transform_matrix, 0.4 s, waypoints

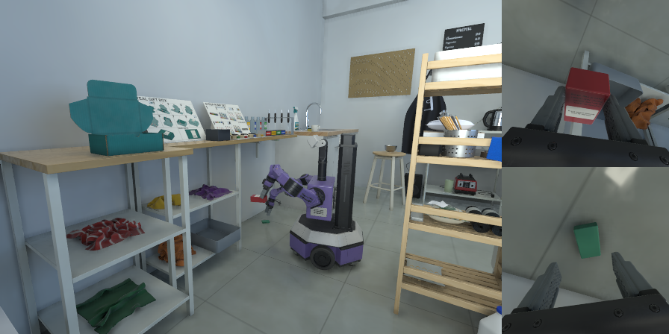R 589 -403 97, 26 16 -95, -52 86 0, 75. L 427 209 464, 41 0 -91, 0 100 0, 57. Base. Camera -115 1840 975, 36 -92 -17, -93 -36 0
right matrix: -0.815 -0.518 0.261 0.589 -0.493 0.855 0.160 -0.403 -0.306 0.002 -0.952 0.097; gripper: 0.075
left matrix: -0.913 0.002 0.409 0.427 0.002 1.000 0.000 0.209 -0.409 0.001 -0.913 0.464; gripper: 0.057
base: 0.000 0.000 0.000

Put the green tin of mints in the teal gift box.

right matrix: -0.826 -0.509 0.240 0.599 -0.490 0.861 0.140 -0.390 -0.278 -0.002 -0.961 0.019
left matrix: -0.913 0.001 0.409 0.427 0.002 1.000 0.001 0.209 -0.409 0.002 -0.913 0.464; gripper: 0.047
